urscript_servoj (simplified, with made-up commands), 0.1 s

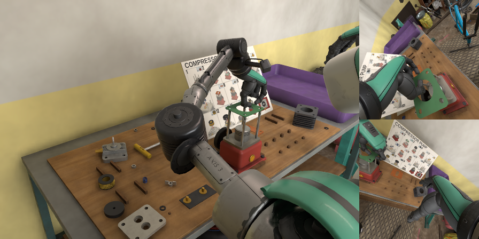R joints 131 83 -75 113 -87 99 -150, 417 -347 326, 0 0 -100, 100 0 0, 96, tips 15 -12 123, 21 106 124, 4 106 125, -13 107 122, -28 104 102. L joints 105 8 -74 67 100 -73 -22, 539 -113 195, 2 1 -100, -15 99 1, 9, tips 17 -30 107, 18 -62 108, 7 -45 63, -10 -43 56, -22 -42 51. Torso joints 195. Base. Camera -82 492 578, 78 -43 -46, -48 -87 1
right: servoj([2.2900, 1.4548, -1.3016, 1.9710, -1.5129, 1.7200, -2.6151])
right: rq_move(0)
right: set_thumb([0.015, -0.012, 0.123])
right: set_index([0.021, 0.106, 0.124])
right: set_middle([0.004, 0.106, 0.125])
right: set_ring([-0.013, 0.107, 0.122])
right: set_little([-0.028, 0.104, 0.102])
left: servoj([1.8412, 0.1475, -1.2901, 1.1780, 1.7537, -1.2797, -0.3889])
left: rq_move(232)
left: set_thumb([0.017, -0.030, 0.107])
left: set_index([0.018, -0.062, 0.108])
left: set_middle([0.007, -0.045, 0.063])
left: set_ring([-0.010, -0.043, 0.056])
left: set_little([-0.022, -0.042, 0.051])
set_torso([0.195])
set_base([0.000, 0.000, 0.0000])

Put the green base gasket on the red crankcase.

left: servoj([1.8407, 0.1487, -1.2903, 1.1818, 1.7530, -1.2793, -0.3865])
left: rq_move(255)
left: set_thumb([0.016, -0.033, 0.104])
left: set_index([0.019, -0.055, 0.105])
left: set_ring([-0.010, -0.043, 0.057])
left: set_little([-0.022, -0.042, 0.052])
